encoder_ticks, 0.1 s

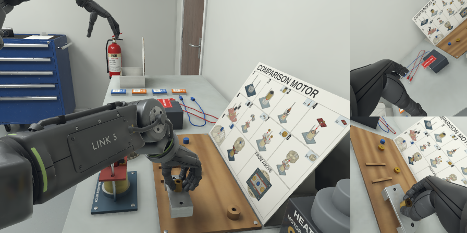R joints 85 48 -95 101 67 -49 32, 573 -145 925, 0 0 -100, 87 49 0, 11, tips 12 28 104, 18 52 106, 3 51 105, -10 46 102, -23 48 92. L joints 43 115 -20 118 107 -67 19, 384 420 1169, 0 0 -100, -100 0 0, 81, tips 13 10 103, 18 -89 104, 3 -90 105, -11 -90 102, -24 -88 86. Torso joints 704. Base. Camera 487 -562 1266, 16 90 -40, 99 -16 4
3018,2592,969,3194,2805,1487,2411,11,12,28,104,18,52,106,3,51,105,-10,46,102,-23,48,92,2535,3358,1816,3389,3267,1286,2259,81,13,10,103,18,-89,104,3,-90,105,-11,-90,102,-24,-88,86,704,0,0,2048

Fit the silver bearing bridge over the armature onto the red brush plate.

3067,2610,997,3295,2813,1406,2478,0,13,40,100,17,43,103,4,47,103,-10,46,102,-23,48,92,2536,3358,1815,3390,3267,1286,2259,81,13,10,103,18,-89,104,3,-90,105,-11,-90,102,-24,-88,86,704,0,0,2048
